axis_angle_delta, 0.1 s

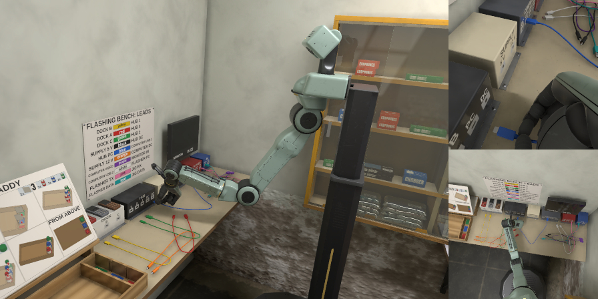R 688 114 36, 45 22 -87, -12 -95 -30, 0, tips 22 45 129, 25 63 131, 8 53 81, -14 50 72. Base. Camera -81 1369 817, 33 -89 -31, -93 -37 7

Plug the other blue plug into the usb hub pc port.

position: 1.8 -0.1 -0.3; rotation: -0.99 0.15 -0.06 8.3; thumb: 0.0 0.3 -0.1; index: 0.0 -0.3 -0.2; middle: 0.0 0.0 0.0; ring: 0.0 0.0 -0.1
base: 0.0 0.0 0.0
